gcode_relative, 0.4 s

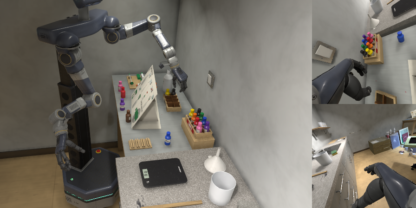R 359 -560 141, 76 7 -64, 9 -100 0, 96, tips 15 -12 123, 21 106 124, 4 106 125, -13 107 122, -28 104 102. L 594 192 231, -6 16 -99, -94 32 11, 40, tips 15 -19 124, 24 -74 125, 7 -74 126, -10 -40 66, -21 -39 59. Base. Camera 1037 -1272 1067, -32 78 -54, 91 41 6

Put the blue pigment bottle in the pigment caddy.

T1 G91 G1 X-0.1 Y-0.3 Z-0.1
T2 G91 G1 X29.3 Y-89.4 Z2.8 A-9.4 B-5.8 C9.5 S39.6
